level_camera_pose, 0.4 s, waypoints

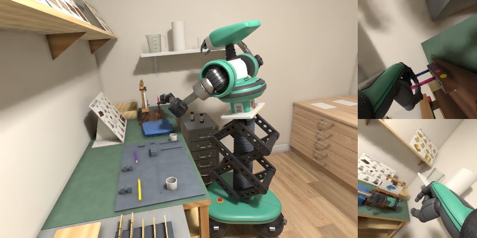R 183 71 1621, -50 86 8, -85 -50 15, 9, tips 15 29 125, 15 64 126, 7 43 74, -10 40 66, -22 39 60. L -210 453 1679, -87 32 37, -39 1 -92, 0, tips 18 -35 106, 19 -54 108, 7 -44 67, -9 -41 60, -20 -38 54. Base. Camera 1315, -3 34 94, 100 8 0
R546518655450586508415450515009t500500500i500500500m500500500r500500500l500500500 L447613670413532537461501408000t500500500i500500500m500500500r500500500l500500500 B500500500

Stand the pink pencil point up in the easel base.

Rr499500500l500499500 L448614670413532537461501408000t500497499i500503499l501500500
